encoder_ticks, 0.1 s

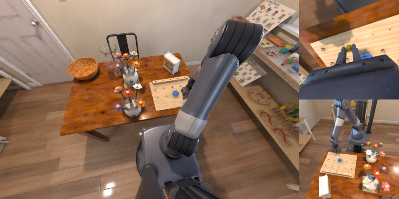R joints 31 41 106 0 35 -34, 378 -194 67, -2 1 -100, -5 100 1, 20. Torso joints 476. Base. Head -8 60. Camera 7 144 745, 50 -7 -86, -13 -99 0
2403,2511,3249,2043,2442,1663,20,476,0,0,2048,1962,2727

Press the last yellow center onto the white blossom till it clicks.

2337,2459,3258,2061,2515,1715,0,476,0,0,2048,1961,2727
